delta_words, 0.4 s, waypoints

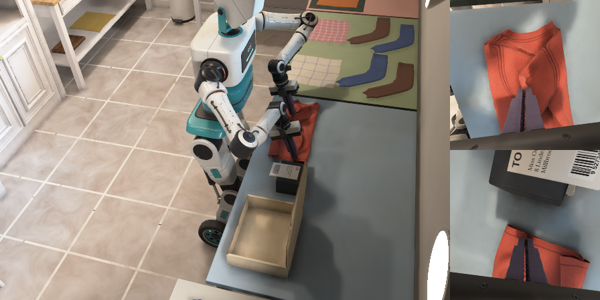R 208 1425 1427, 30 95 -10, -94 31 15, 4. L 228 1412 1711, 30 95 -9, 89 -31 -35, 4. Base. Camera 1452, -5 69 72, 100 7 0

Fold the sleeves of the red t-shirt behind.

R left 1 tipleft 1 open 2 L left 2 tipleft 1 open 1 B500500500
